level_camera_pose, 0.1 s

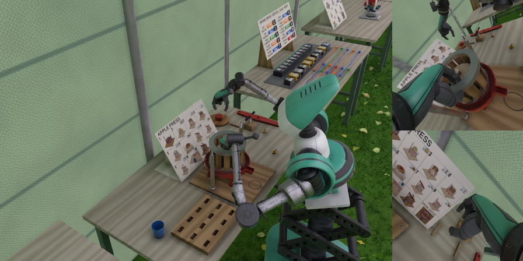R 97 1093 1792, 0 100 0, -93 0 36, 27, tips 16 18 124, 15 77 125, 6 43 74, -10 40 66, -21 39 59. L 129 1100 1394, 2 99 15, 18 14 -97, 18, tips 15 -32 123, 23 -65 125, 6 -65 125, -10 -43 56, -22 -42 51. Base. Camera 1309, -2 57 82, 100 4 0
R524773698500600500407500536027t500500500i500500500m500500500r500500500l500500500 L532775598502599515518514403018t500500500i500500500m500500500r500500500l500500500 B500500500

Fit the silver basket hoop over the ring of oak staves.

L532776598502599515518515403003t501479492i499512496m500515493
